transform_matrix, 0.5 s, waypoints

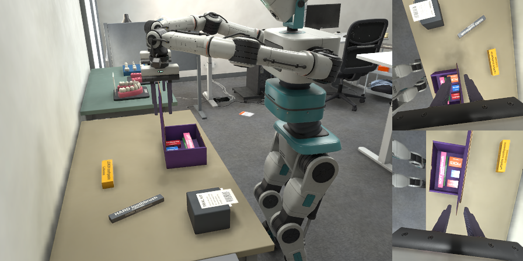R 606 -157 1059, 0 1 -100, 100 1 0, 39. L 601 131 1059, 0 1 -100, 100 0 0, 40. Base. Camera 640 1265 1482, -13 -90 -41, -99 15 -3
right matrix: -0.011 1.000 -0.001 0.606 1.000 0.011 0.005 -0.157 0.005 -0.001 -1.000 1.059; gripper: 0.039
left matrix: -0.003 1.000 -0.002 0.601 1.000 0.003 0.009 0.131 0.009 -0.001 -1.000 1.059; gripper: 0.040
base: 0.000 0.000 0.000

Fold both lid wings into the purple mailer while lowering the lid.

right matrix: -0.011 1.000 -0.001 0.606 1.000 0.011 0.006 -0.157 0.006 -0.001 -1.000 1.014
left matrix: -0.003 1.000 -0.001 0.602 1.000 0.003 0.008 0.130 0.008 -0.001 -1.000 1.014
